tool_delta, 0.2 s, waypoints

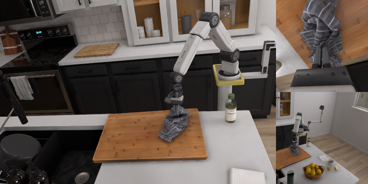R 91 725 1007, -11 97 -24, -91 0 42, 2. Camera 819, -8 49 87, 99 16 0

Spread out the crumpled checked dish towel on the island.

R501501489500500500498
